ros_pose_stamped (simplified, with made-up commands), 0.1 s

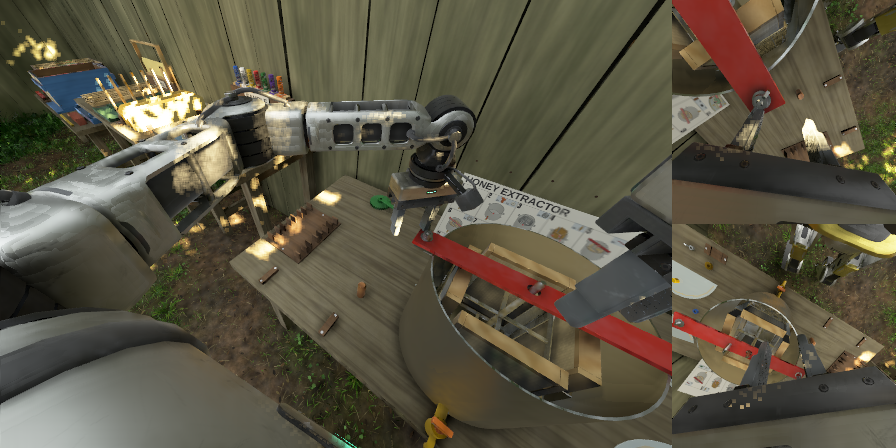R 270 -120 501, 0 0 -100, -51 86 0, 38. L 466 38 331, -1 0 -100, -61 80 1, 55. Base. Head 26 46. Camera 112 36 669, 62 30 -72, 44 -90 0
right_pose: {position: {x: 0.2705, y: -0.1198, z: 0.5006}, orientation: {x: -0.263, y: 0.965, z: -0.001, w: 0.000}}
right_gripper: {position: 0.0377}
left_pose: {position: {x: 0.4663, y: 0.0380, z: 0.3308}, orientation: {x: 0.320, y: -0.947, z: -0.002, w: 0.005}}
left_gripper: {position: 0.0549}
base: {forward: 0.0000, left: 0.0000, turn_left: 0.000}
head: {pan: 0.455, tilt: 0.804}

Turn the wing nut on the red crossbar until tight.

right_pose: {position: {x: 0.2712, y: -0.1204, z: 0.5006}, orientation: {x: -0.263, y: 0.965, z: 0.000, w: 0.000}}
left_pose: {position: {x: 0.4656, y: 0.0165, z: 0.3308}, orientation: {x: 0.409, y: -0.912, z: -0.002, w: 0.001}}
left_gripper: {position: 0.0557}
base: {forward: 0.0000, left: -0.0001, turn_left: 0.000}
